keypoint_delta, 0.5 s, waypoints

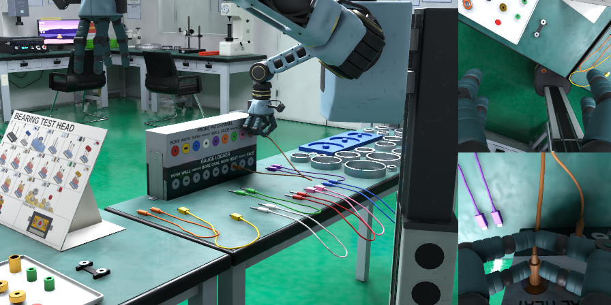R 105 408 1867, -1 100 0, -66 -1 -75, 0, tips 19 -5 108, 19 7 108, -19 11 107, -19 -11 107. L -236 95 1093, 0 100 0, 20 0 98, 112, tips 19 66 131, 19 -66 131, -19 -66 131, -19 66 131. Base. Camera 538, 0 24 97, 100 0 0

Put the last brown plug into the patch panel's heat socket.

R491500508502499503496499496t500511490i500484485m500485487r500515487 L500500500500500500500500500 B500500500
